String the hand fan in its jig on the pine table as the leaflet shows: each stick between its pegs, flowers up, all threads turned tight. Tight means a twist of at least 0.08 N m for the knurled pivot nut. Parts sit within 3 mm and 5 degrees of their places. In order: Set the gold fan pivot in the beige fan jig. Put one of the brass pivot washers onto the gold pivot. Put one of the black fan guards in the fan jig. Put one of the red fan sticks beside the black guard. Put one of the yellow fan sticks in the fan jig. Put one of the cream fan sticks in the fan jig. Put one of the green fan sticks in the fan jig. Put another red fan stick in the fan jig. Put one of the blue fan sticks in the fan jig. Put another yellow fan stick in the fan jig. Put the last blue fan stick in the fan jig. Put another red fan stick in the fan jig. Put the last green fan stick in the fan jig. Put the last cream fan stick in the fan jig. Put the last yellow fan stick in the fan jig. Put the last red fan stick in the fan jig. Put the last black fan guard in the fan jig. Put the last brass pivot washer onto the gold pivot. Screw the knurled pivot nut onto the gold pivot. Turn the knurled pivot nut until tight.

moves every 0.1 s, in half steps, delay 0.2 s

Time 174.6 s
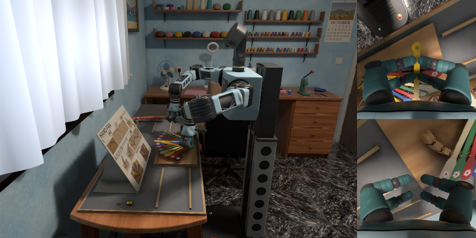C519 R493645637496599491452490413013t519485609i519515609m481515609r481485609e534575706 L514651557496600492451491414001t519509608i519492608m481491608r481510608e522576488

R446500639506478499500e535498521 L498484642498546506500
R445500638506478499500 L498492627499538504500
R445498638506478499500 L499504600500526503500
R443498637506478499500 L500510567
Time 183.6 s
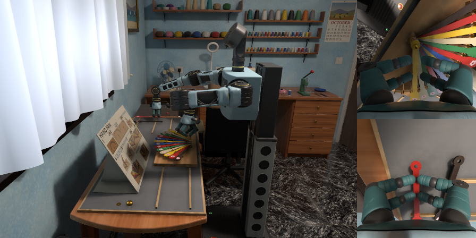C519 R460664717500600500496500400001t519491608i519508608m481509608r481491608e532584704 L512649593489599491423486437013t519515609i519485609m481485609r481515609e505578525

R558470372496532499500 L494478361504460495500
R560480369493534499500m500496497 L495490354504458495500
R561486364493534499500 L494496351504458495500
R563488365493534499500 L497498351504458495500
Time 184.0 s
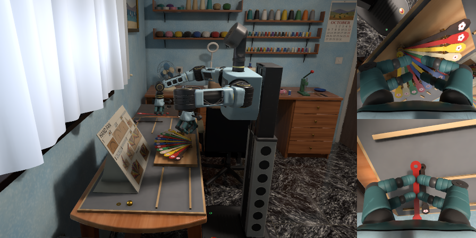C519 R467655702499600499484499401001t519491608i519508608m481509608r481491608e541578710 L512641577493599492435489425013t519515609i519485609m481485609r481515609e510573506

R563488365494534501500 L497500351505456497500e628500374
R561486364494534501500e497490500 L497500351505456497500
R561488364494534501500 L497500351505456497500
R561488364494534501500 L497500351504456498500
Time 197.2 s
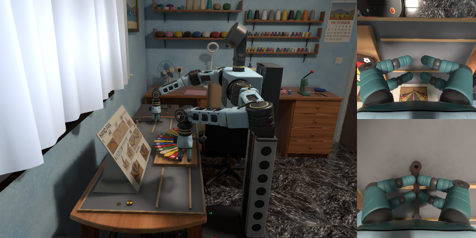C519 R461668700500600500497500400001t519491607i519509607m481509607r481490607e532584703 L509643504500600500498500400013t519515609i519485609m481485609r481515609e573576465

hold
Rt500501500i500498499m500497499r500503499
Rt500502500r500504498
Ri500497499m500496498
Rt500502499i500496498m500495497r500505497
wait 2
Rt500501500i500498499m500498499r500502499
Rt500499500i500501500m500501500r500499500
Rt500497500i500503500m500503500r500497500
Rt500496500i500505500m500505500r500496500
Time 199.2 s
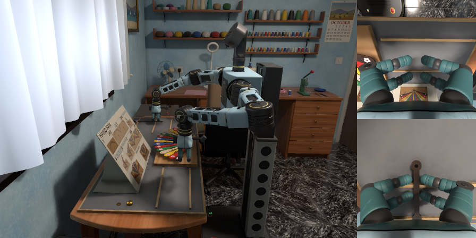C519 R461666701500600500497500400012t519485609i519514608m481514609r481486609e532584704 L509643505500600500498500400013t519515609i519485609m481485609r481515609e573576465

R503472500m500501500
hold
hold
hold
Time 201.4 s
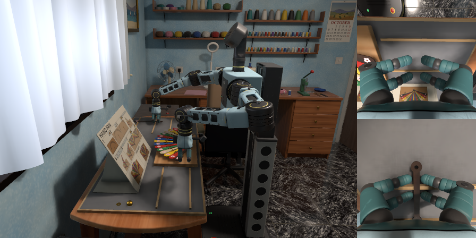C519 R461669701500600500497500400013t519485609i519515609m481515609r481485609e532585703 L509643504500600500498500400013t519515609i519485609m481485609r481515609e573576465

hold
Rt500505500i500495500m500495500r500505500
Rt500500499i500499499m500499499r500501499
Rt500501498i500497497m500497497r500503497
Rt500503497i500495496m500495496r500505496
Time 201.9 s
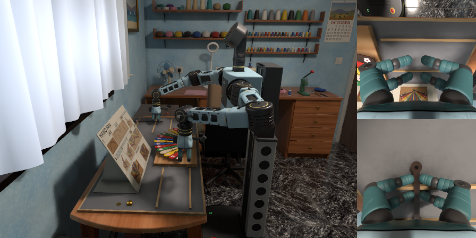C519 R461669701500600500497500400007t519488609i519512609m481512609r481488609e532585703 L509643504500600500498500400013t519515609i519485609m481485609r481515609e573576465

Rt500504497i500494495m500494495r500506495
Ri500495496m500494496r500506496
Ri500495497
Rt500502499i500497499m500497498r500503498
Rt500500501i500500501m500500501r500501501
Rr500501500
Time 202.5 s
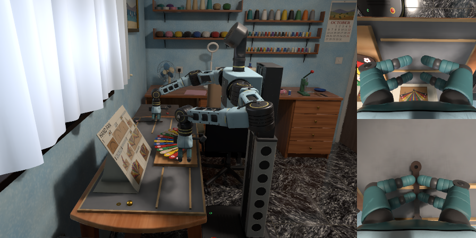C519 R461668701500600500497500400001t519491607i519509606m481509607r481491607e532585703 L509643504500600500498500400013t519515609i519485609m481485609r481515609e573576465

hold
Ri500499500m500499500
hold
R503492500
R504470498
R511446480500504500500t500501500i500498500m500498500r500502500
R525426453500514500500t500502499i500498499m500497499r500503499e525462526
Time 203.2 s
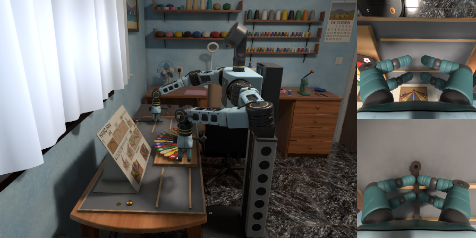C519 R461667701500600500497500400001t519491608i519508607m481509607r481491607e532585703 L509643504500600500498500400013t519515609i519485609m481485609r481515609e573576465

R543428422497524500500i500497498m500496498r500504498e533462529
R557444394496534499500t500503499i500496498e533466526
R567464376496542499500r500505497
R570478369496546499500
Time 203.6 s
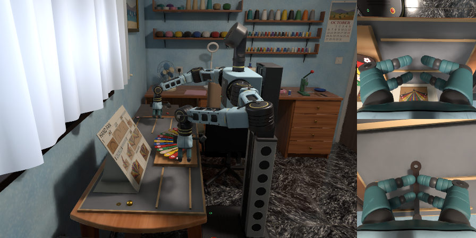C519 R464658693499600500490500401001t519491608i519508607m481509608r481491608e536580707 L509643505500600500498500400013t519515609i519485609m481485609r481515609e573576465

R573482366496548499500
R574484364494548501500i500496497
R576486366494548501500
R574486364493548499500
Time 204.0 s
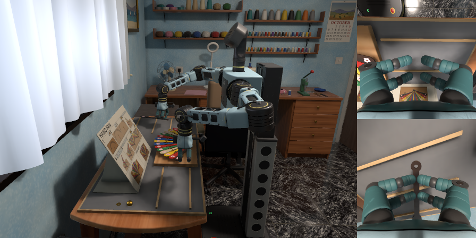C519 R475654673498600499466498406001t519491608i519508608m481509608r481491608e540578710 L509643504500600500498500400013t519515609i519485609m481485609r481515609e573576465

R574486364494546501500
R574486364494546501500e465498477
R574486364494546501500e454500465
R574486364496548502500e446500459
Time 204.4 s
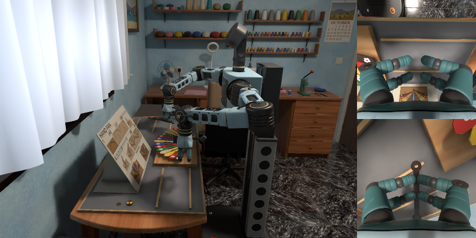C519 R487651649496600497441495420001t519491608i519508608m481509608r481491608e537578708 L509643504500600500498500400013t519515609i519485609m481485609r481515609e573576465

R574486364495548503500e437504444
R574486364495548503500
R573486366495548503500
R574486364496546502500
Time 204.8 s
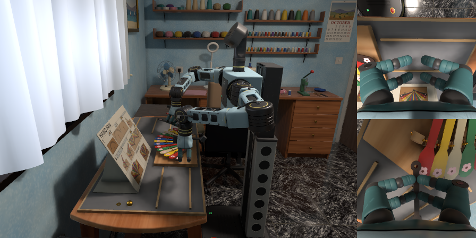C519 R497650630494600496424493435001t519491608i519508608m481509608r481491608e530578703 L509643504500600500498500400013t519515609i519485609m481485609r481515609e573576465

R573488369496546502500
R570490372497544503500
R561498390497536503500
R549508414e462514413
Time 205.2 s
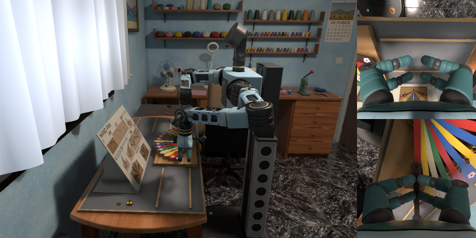C519 R509647607491600497409491459001t519491608i519508608m481509608r481491608e516581684 L509643504500600500498500400013t519515609i519485609m481485609r481515609e573576465

R534512445
R520510472
hold
R504502498
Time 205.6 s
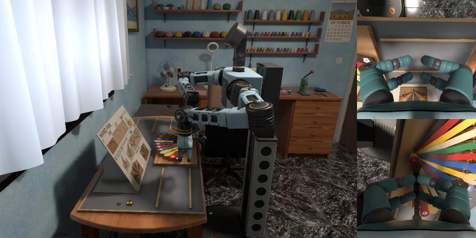C519 R515649595490599498406490468001t519491608i519508608m481509608r481491608e511583672 L509643504500600500498500400013t519515609i519485609m481485609r481515609e573576465

hold
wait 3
R502500504
hold
hold
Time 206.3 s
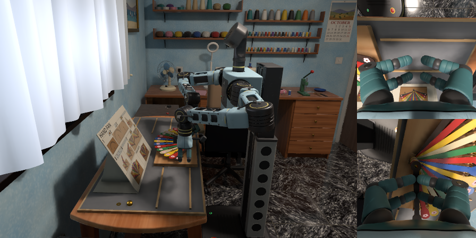C519 R515649595490599497406490468001t519491608i519508608m481509608r481491608e511583672 L509643504500600500498500400013t519515609i519485609m481485609r481515609e573576465

hold
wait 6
R501500506
R499500507500502500500
R499504507
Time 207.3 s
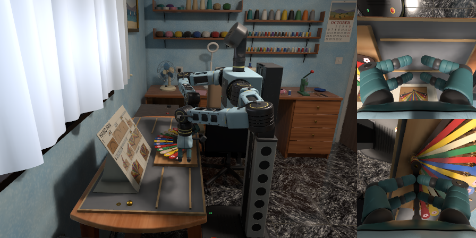C519 R515649595490599497406490468001t519491608i519508608m481509608r481491608e511583672 L509643504500600500498500400013t519515609i519485609m481485609r481515609e573576465

R501506506
R502508504
R503510503
R503510503
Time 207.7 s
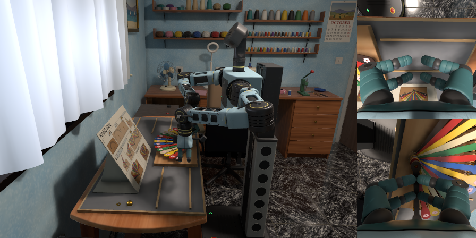C519 R515650596490600497405490469001t519491608i519508608m481509608r481491608e511584673 L509643504500600500498500400013t519515609i519485609m481485609r481515609e573576465

R504510501
R503508503
R502508501
R502508501
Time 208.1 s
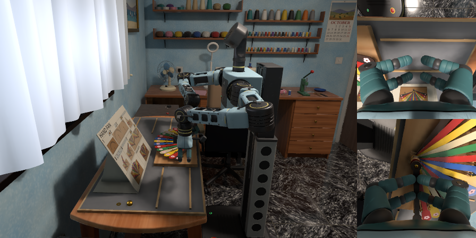C519 R515652596490600497405490469001t519491608i519508608m481509608r481491608e511584672 L509643504500600500498500400013t519515609i519485609m481485609r481515609e573576465

R502506501
hold
R502502501
hold
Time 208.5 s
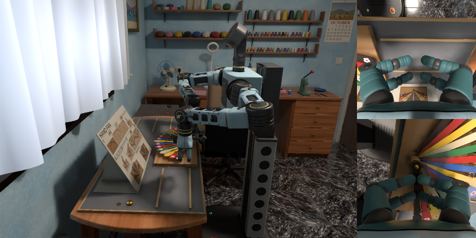C519 R515653596491600497405490469001t519492608i519509608m481510608r481491608e511585672 L509643504500600500498500400013t519515609i519485609m481485609r481515609e573576465

hold
Rt500501500i500495496
hold
hold
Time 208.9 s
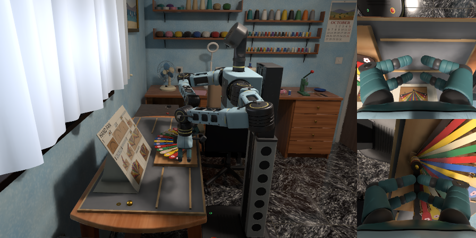C519 R515653596491600497405490469001t519492608i519509608m481510608r481491608e512585672 L509643504500600500498500400013t519515609i519485609m481485609r481515609e573576465

hold
Rr500504497 Lt500501500i500499500m500499500r500501500
Ri500498498m500498499r500502499
Rt500499500i500501500m500501500r500499500
Rt500497500i500503500m500503500r500497500 Lt500501500m500499500r500501500
Rt500495500i500505500m500505500r500495500
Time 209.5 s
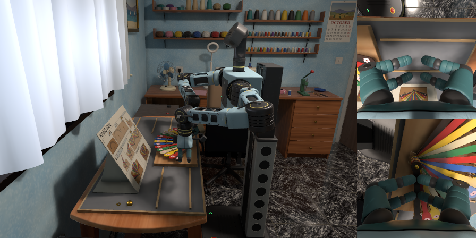C519 R515653596491600497405490469001t519492608i519509608m481510608r481491608e512585672 L509643504500600500498500400015t519516609i519485609m481485609r481515609e573576465

Rm500504500
Rt500497500
Rt500498501i500502501r500498501
Rm500501501r500498501
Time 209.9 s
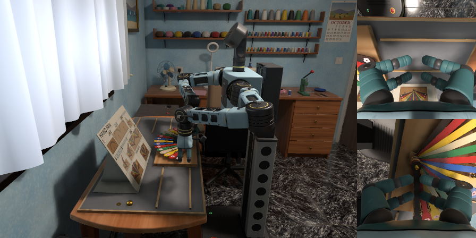C519 R515653596490600497405490469011t519486608i519514608m481514608r481487608e511585672 L509643504500600500498500400016t519516609i519484609m481484609r481516609e573576465

R502490510t500499501 L491500495500496500500
R502474523 L476500485500490500500
R501464547500492500500 L459502474500480500500
R499466571500480500500 L445502466500470500500
R498474591500466497500 L438502462499460502500
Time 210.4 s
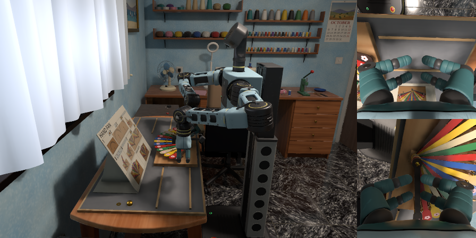C519 R515651597490599497405490469013t519486609i519514609m481515609r481485609e512584673 L506643503501600500500500400016t519516609i519484609m481484609r481516609e572576465

R498482601501458496500 L435502460499454502500
R500486605503452497500 L435502460499452502500
R500488605504450495500e571472596 L434504457499452502500
R500488605504448495500 L434504457499452502500
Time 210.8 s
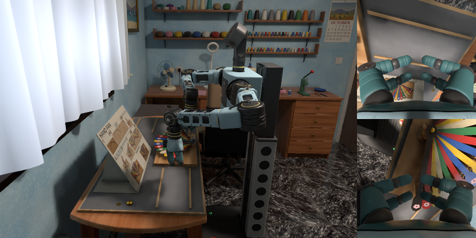C519 R515647611492600495412491453013t519485609i519514609m481515609r481485609e518581687 L497644497501600500521500402016t519516609i519484609m481484609r481516609e566576465

R500490605504448495500 L434504457499452502500
R498490607505448497500 L434504457499452502500
R498490607505450497500 L434504457499452502500
R498490607504450498500 L434504457499452502500
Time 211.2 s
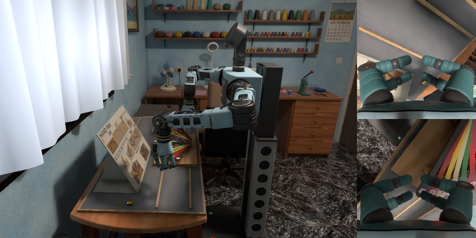C519 R514645629496600495431493428013t519485609i519514609m481515609r481485609e534576705 L485645489501600501549500413016t519516609i519484609m481484609r481516609e556575467

R500490605505448497500 L433502459499452502500
R500492605504448498500 L437502460497460503500
R500490605505448497500 L445502466497470503500
R501490607507448498500 L459502474497482503500
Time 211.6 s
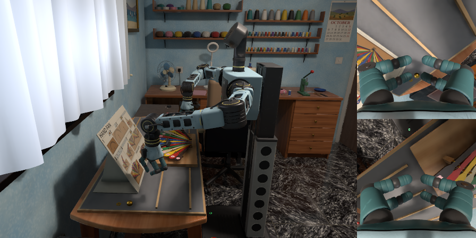C519 R514643644497600496450495414013t519485609i519514609m481515609r481485609e546575713 L475645483501600501567500426016t519516609i519484609m481484609r481516609e550575469

R501490607507448498500 L477500484499490502500
R501492607506450499500
R500494608506450499500
R499500597506460499500 L502498501
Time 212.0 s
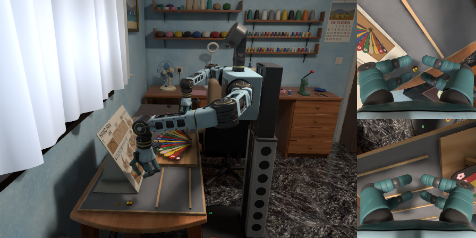C519 R513642660499600498476498403013t519485609i519514609m481515609r481485609e561575719 L469646479501600500575500434016t519516609i519484609m481484609r481516609e544576471

R500508580504474498500
R502512555
R502508532
R501504514502498501500
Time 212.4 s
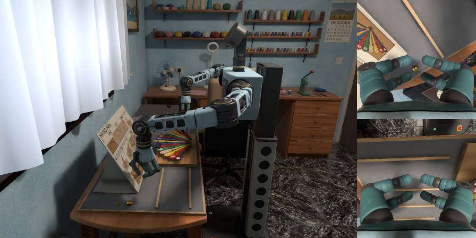C519 R513642675500600499497499400013t519485609i519514609m481515609r481485609e574576720 L469646479500600500575500434016t519516609i519484609m481484609r481516609e543576471

hold
R502500501
hold
hold
